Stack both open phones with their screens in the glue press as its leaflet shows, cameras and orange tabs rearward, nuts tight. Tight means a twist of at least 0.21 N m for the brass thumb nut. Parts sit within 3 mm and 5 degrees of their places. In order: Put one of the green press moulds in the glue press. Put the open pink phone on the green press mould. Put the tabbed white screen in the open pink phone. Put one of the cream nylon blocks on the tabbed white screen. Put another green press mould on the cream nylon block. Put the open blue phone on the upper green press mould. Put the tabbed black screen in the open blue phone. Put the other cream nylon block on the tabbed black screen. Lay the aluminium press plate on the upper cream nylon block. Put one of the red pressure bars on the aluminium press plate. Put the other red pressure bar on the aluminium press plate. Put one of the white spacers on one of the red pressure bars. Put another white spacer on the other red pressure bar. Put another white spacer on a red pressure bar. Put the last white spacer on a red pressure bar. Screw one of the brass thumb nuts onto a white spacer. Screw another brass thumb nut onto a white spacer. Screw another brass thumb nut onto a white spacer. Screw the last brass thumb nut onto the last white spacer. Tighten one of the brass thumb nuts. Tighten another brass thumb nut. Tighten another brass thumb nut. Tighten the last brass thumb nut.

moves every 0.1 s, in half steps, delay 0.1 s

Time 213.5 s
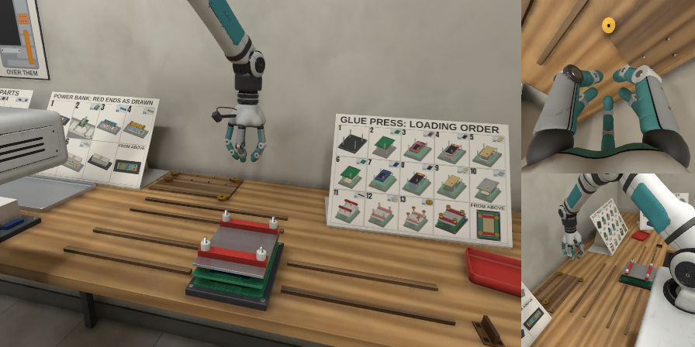C519 R491558465500600500530500595036t500474647i525492646m515521647r485521646l475492646e440437398

hold
hold
R485512486
R469528474
R453542465
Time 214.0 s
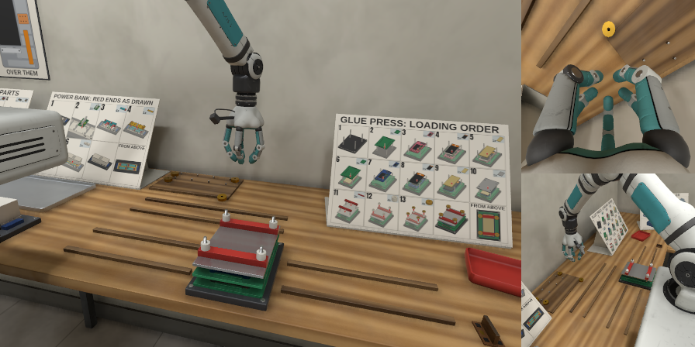C519 R489560463500600500530500595036t500474647i525492646m515521647r485521646l475492646e440437398

R446552461
R448558462
R455558466
R469550474
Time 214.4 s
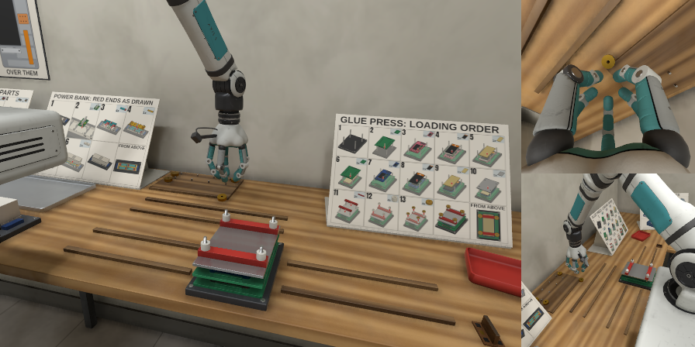C519 R478573456500600500530500595036t500474647i525492646m515521647r485521646l475492646e438435398

R483536485
R492520493
hold
hold
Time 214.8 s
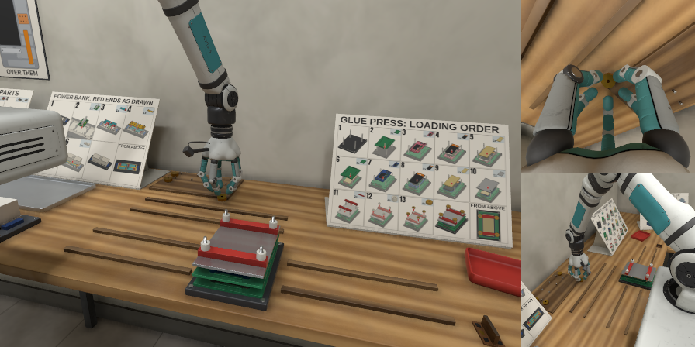C519 R474580453500600500530500595036t500474647i525492646m515521647r485521646l475492646e438438400

hold
hold
R501472498
R503444499
R510418506
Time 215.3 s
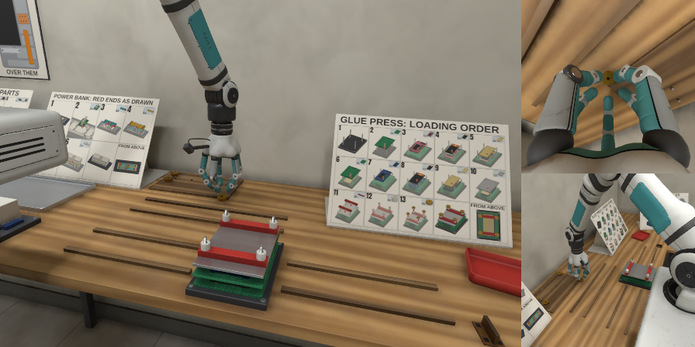C519 R475576453500600500530500595036t500474647i525492646m515521647r485521646l475492646e437436399

R524408514
R548428533
R566458546
R560484543
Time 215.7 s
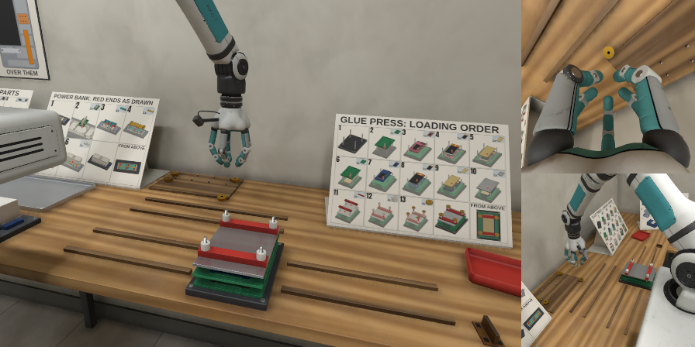C519 R482559459500600500530500595036t500474647i525492646m515521647r485521646l475492646e436431394

R544494531502500501500
R522498513
hold
hold
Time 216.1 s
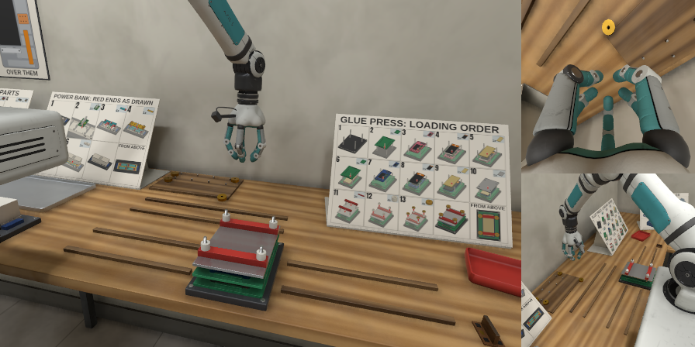C519 R491558464499600500530500595036t500474647i525492646m515521647r485521646l475492646e440437397

hold
hold
R486512489
R469528477
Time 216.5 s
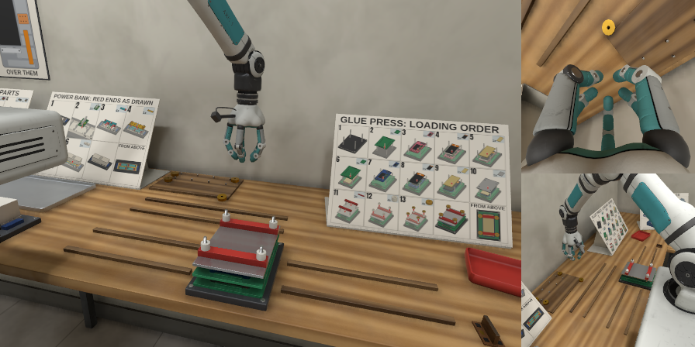C519 R490559464500600500530500595036t500474647i525492646m515521647r485521646l475492646e440437397

R457542467
R448552462
R450558463
R457558467
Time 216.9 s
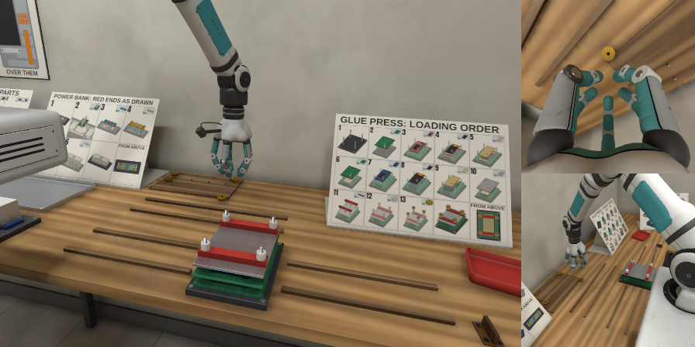C519 R480569457500600500530500595036t500474647i525492646m515521647r485521646l475492646e438435397

R469550477
R484536488
R492518493
hold
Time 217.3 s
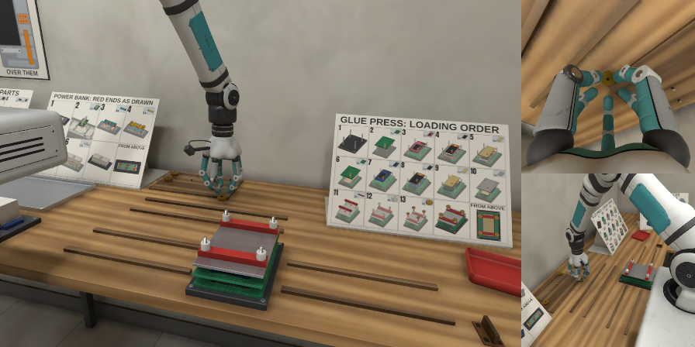C519 R475579453500600500530500595036t500474647i525492646m515521647r485521646l475492646e438437399

hold
R501498498
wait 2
R500506500
R500514500
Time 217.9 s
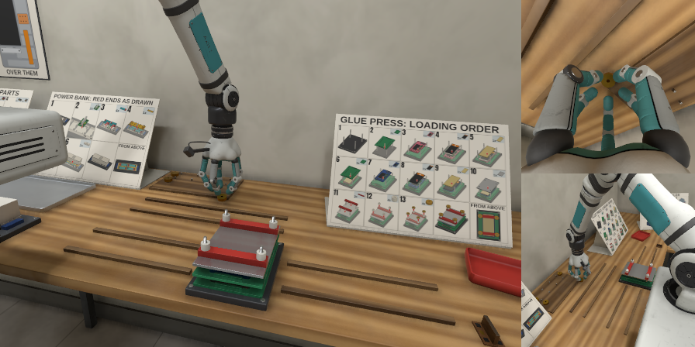C519 R475580453500600500530500595036t500474647i525492646m515521647r485521646l475492646e438438400

R500516500
R498514499
R499512497
R499508497
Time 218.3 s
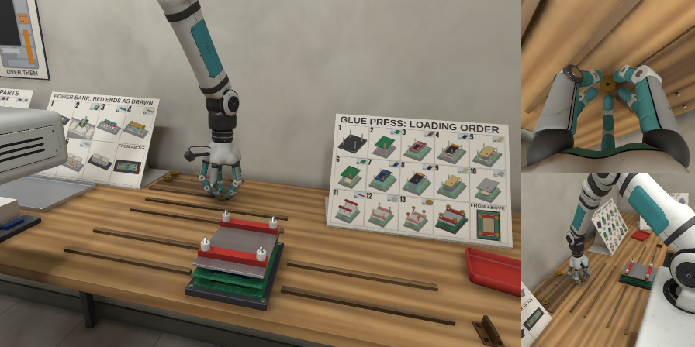C519 R475583453500600500530500595036t500474647i525492646m515521647r485521646l475492646e439440401

R499504497
R500500496
R502498489
R505498484
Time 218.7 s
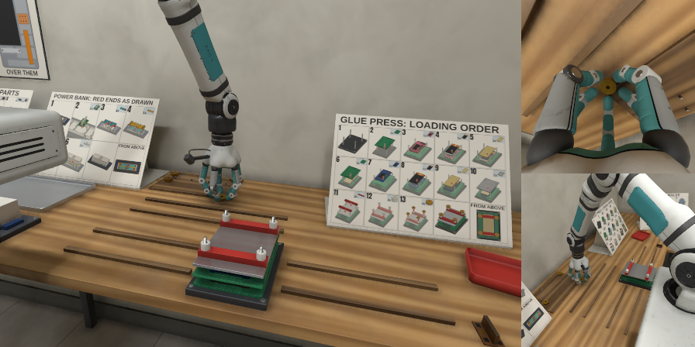C519 R475585453500600500530500595036t500474647i525492646m515521647r485521646l475492646e440441401

R510498483
R516498481
R520498482
R524498484
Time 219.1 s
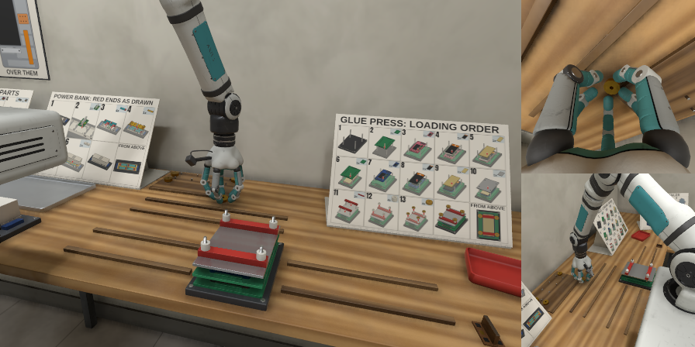C519 R477585450500600500530500595036t500474647i525492646m515521647r485521646l475492646e441440400

R525498485
R523498488
R521498492
R516500493498502499500
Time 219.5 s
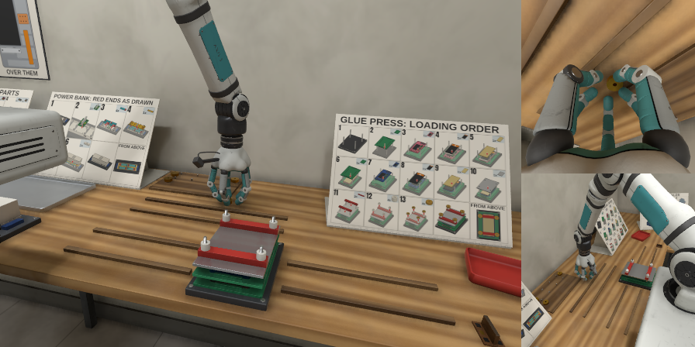C519 R482584447500600501530500596036t500474647i525492646m515521647r485521646l475492646e444441398

Ri499501500
R498500499500500500500
R495504501
R493506503
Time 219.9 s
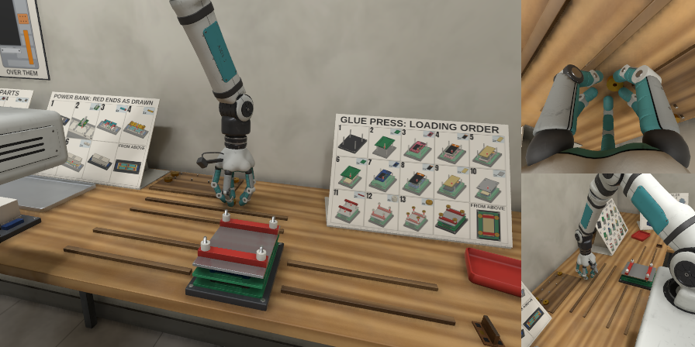C519 R484585446500600500530500595036t500474647i525492646m515521647r485521646l475492646e445441398

R495508501i500501501
R498508499m500499500
R498506499
hold
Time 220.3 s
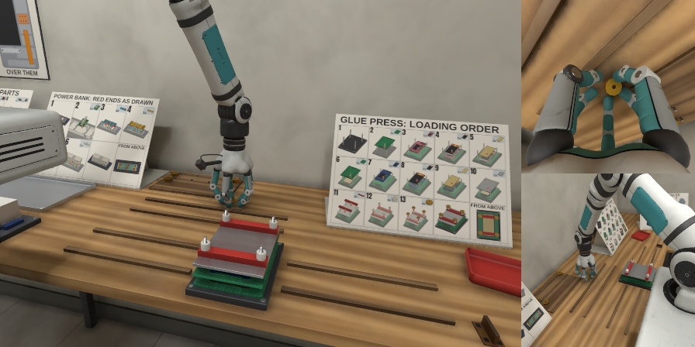C519 R483586447500600500530500595036t500474647i525492647m515522647r485521646l475492646e445442399

hold
hold
R502498501
R502498504t500502500i497501499m499499500r500499500l501500500
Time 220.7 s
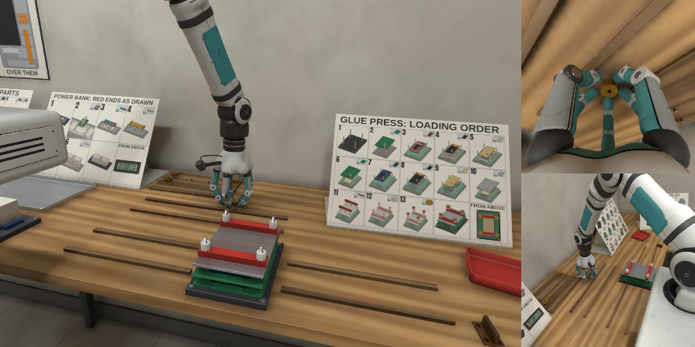C519 R483587447500600500530500595036t500474647i524492647m515521647r485521646l475492646e445443399

Rt500505500i495502499m497496500r502497500l504501500
Rt500505500
Rt500504500i497501500m497496500r502497500l504502500
R498498499t500503498i496501498m497496498r502497498l504502498
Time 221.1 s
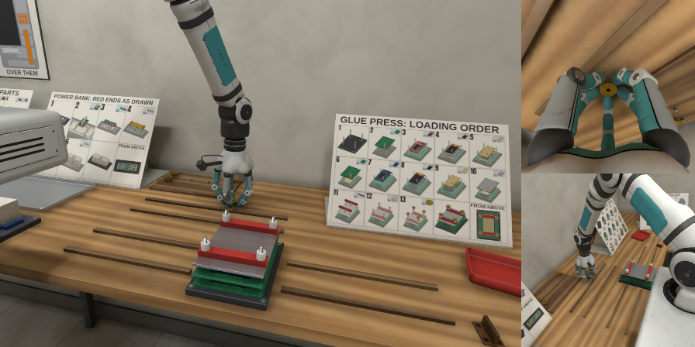C519 R484587447500600500530500595028t500479647i520494646m513518647r487519646l478493647e445443399

Rt500512494i484505491m490487491r509487492l516505491
Rt500518490i475508484m485479484r515479485l525508485
R499494497t500519489i473509482m484478482r516478483l527508482
R499488497t500519488i473509481m483477481r517478482l527508481
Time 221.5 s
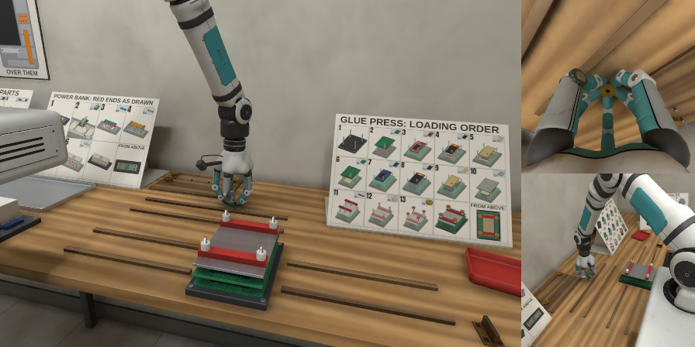C519 R484587447500600500530500595020t500482645i517495645m511514645r488515645l481495645e445443399

R498478499t500518489i474508483m484479483r517480484l526507483
R498474499m485480484r516481485l525507484
Rt500517490i475507484
R501494498i476506484m485481485r515482486l524506485
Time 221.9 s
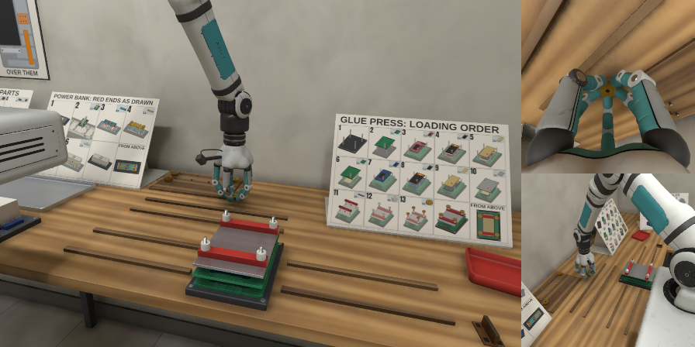C519 R483583447500600500530500595020t500482645i517495645m511514645r488515645l481495645e444440398

Rt500516491i477506485m486482486
Rr515483487l523506486
R498494499500498500500t500515491i478506486m486483487r515484487l522505486
R499472497500492500500m487483487l522505487
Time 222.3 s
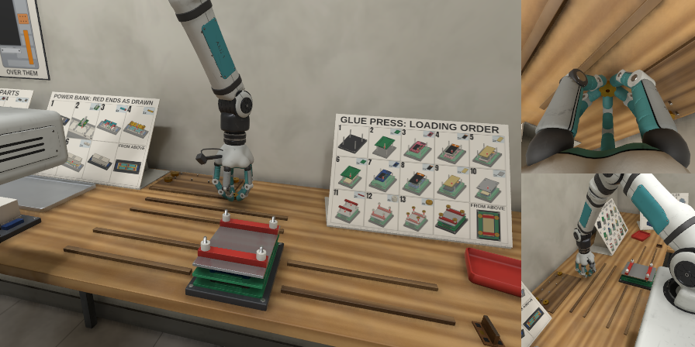C519 R484582447500600500530500595020t500482645i517495645m511514645r488515645l481495645e444440398

R501448494500480500500i479506487m487484488r514484488l521505487
R505424480500454500500
R512410465500428500500t500514492
R521416445500418500500r514485488l521504488
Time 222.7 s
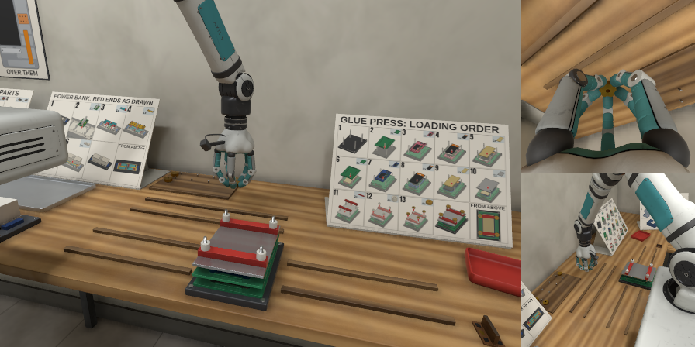C519 R485570445500600500504500600020t500482645i517495645m511514645r488515645l481495645e441433393

R529430429500416500500m487484488
R533450417500418500500
R536468409500420500500
R536482405498420499500
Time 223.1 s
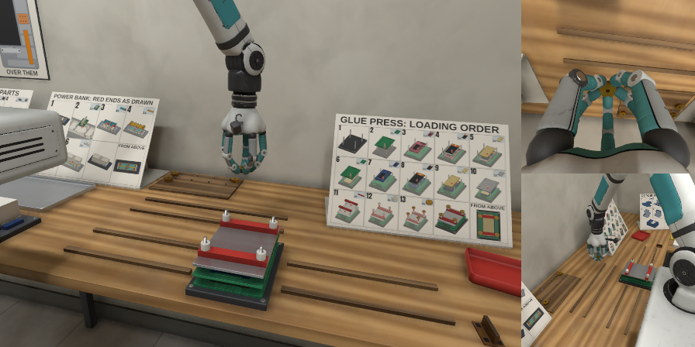C519 R491556428500600501444499583020t500482645i517495645m511514645r488515645l481494645e439422380

R536490405498418499500
R536494405498418499500
R536498405498420499500i480506488m488485489r514486489
R535498407500422500500
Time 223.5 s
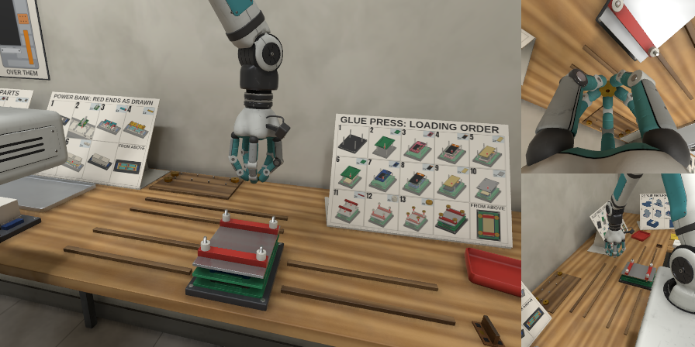C519 R500554407500600500406500534020t500482645i517495645m511514645r488515645l481494645e441418370

R534498408500424500500
R530498418498438499500
R524498437498466499500l520504489
R515498460
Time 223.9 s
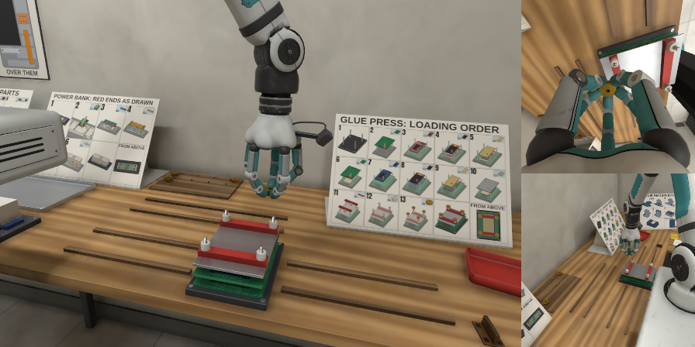C519 R507554389500600500401500485020t500482645i517495645m511514645r489515645l482494645e444417361

R504498481
hold
hold
Rt500513493i480505488m488486490l519503489
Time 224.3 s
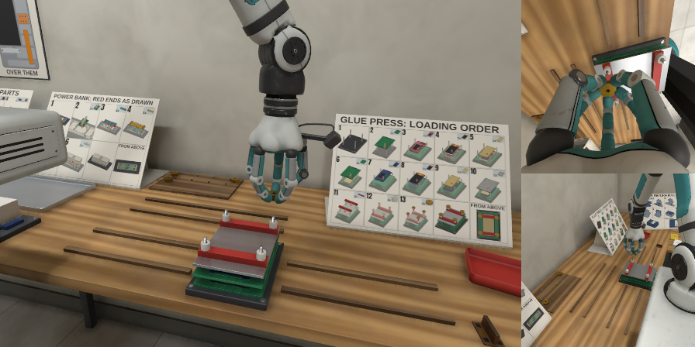C519 R508554385500600500401500483020t500482645i517495645m511514645r489515645l481494645e444417359

hold
R500508500r513487490
R500526500i481505488
R501538498t500512493m488487490
R501534498i482505489r512488491l518502490
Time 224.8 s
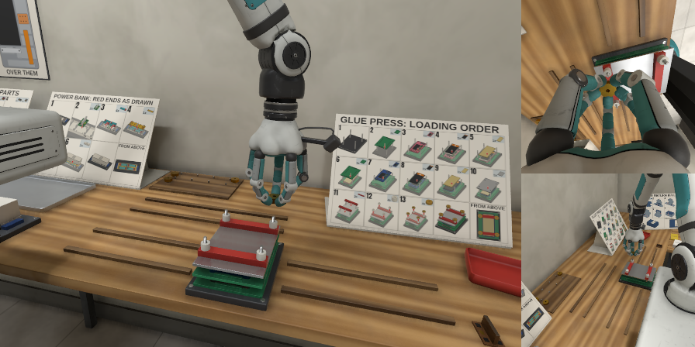C519 R509557385500600500401500483021t500482645i517494645m511514645r488515645l481494645e446418360

R498524499
R497518501
R498514499
R498514499
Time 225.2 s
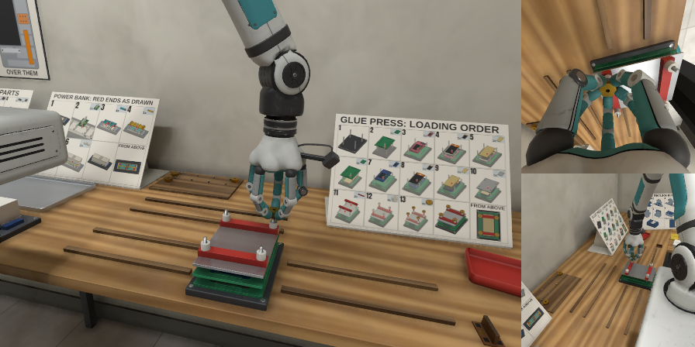C519 R509564385500600500401500483021t500482645i517494645m511515645r488516645l482494645e450421362

R498512499
hold
hold
R498502499500542500500i481505488r513487490l519503489
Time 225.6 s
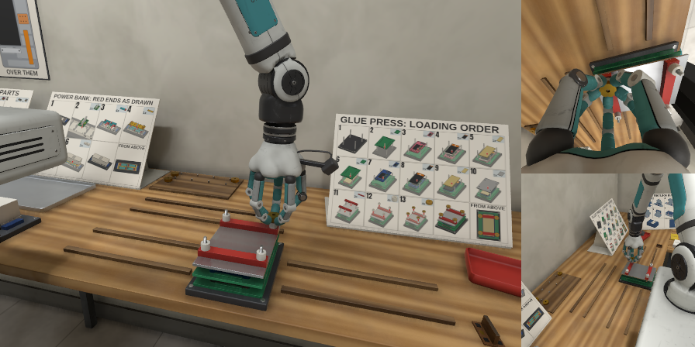C519 R509566385500600500401500483021t500482645i517494645m511515645r488516645l482494645e451423362

R498502499500586500500
R498502499500600500500
R498500499500600500500
R498500499500602500500
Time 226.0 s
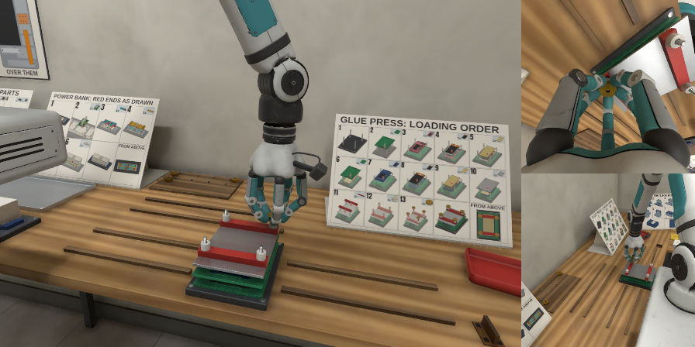C519 R509566385500600500406500533021t500483645i517494645m511515645r489516645l482494645e451423362

R498502499500602500500
R498500499500600500500
R498500499500602500500
R498502499500602500500
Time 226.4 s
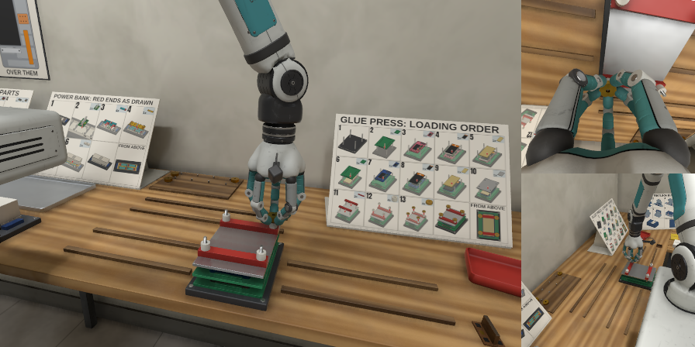C519 R509566385500600500456500590021t500483645i517494645m511515645r489516645l482494645e451422362

R500500500500600500500
R500500500500600500500
R501500498500600500500
R499500497500600500500t500513493i480506488m488486489r513486489
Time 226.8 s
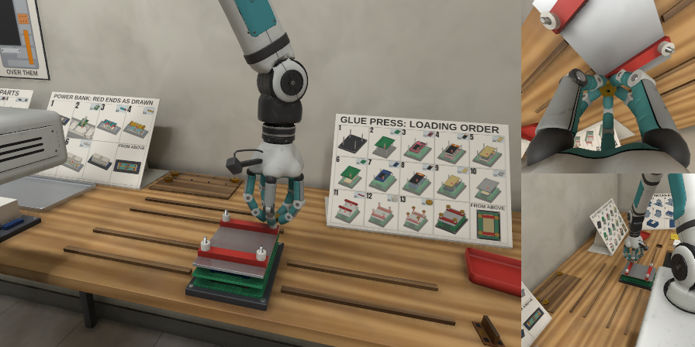C519 R508566385500600500532500595021t500482645i517494645m511514645r489516645l482494645e451422362

R499500497500600500500
R499500497500600500500
R499500497501600498500
R499500497501600498500
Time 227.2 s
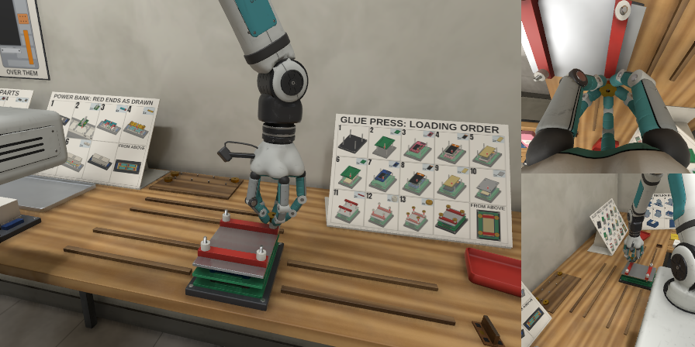C519 R508566385500600500589500546021t500482645i518494645m511514645r489516645l482494645e451423362

R499500497500602500500
R499500497502602501500
R499500497500600500500
R499500497500600500500i481506488m487487490r512487490
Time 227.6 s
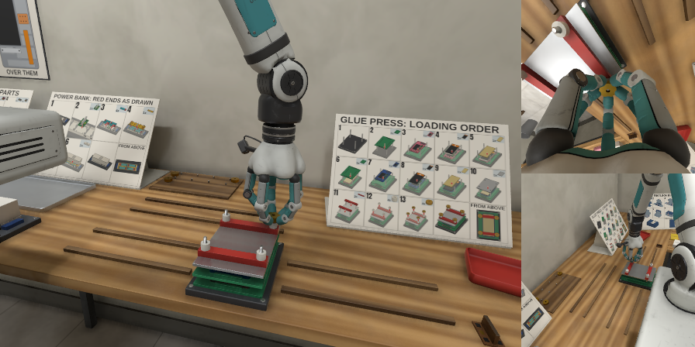C519 R509566385500600500596500471021t500482645i518494645m511514645r489516645l482494645e451422362

R499500497500600500500
R499500497500600500500
R499500497500600500500
R499500497500600500500t500512493m488488491l518502490
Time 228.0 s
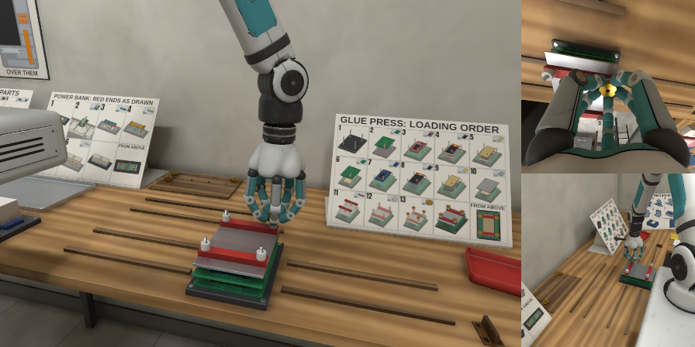C519 R509566385500600500548500412021t500482645i518494645m511514645r489516645l482494645e451423362

R499500497500600500500
R498500499500600500500
R498500499500600500500t500507496i489504494m493493495r507493495l511501495
R498500499500600500500t500501500i499500500m499499500r501499500l501500500
